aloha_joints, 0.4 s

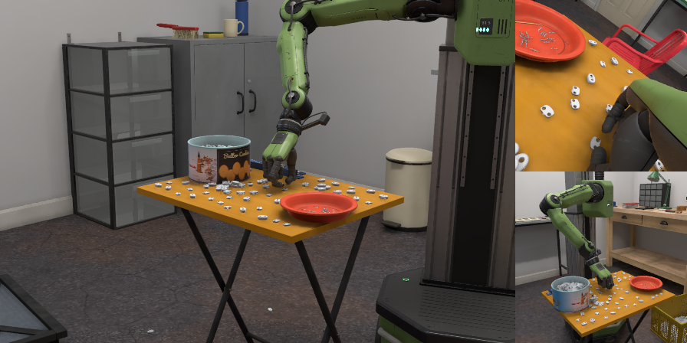R joints -52 82 105 -22 99, 336 -465 7, 2 7 -100, 95 -31 0, 11, tips 18 28 106, 17 65 108, 7 44 74, -10 40 66. Torso joints 549. Base. Camera 1883 -44 444, -93 -29 -24, -30 95 1
[-0.914, 1.432, 1.831, -0.388, 1.727, 0.12, 0.018, 0.028, 0.106, 0.017, 0.065, 0.108, 0.007, 0.044, 0.074, -0.010, 0.040, 0.066, 0.549, 0.000, 0.000, 0.000]

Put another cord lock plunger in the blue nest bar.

[-0.914, 1.437, 1.831, -0.387, 1.733, 0.11, 0.018, 0.029, 0.106, 0.017, 0.065, 0.108, 0.007, 0.044, 0.073, -0.010, 0.040, 0.066, 0.535, 0.000, 0.000, 0.000]
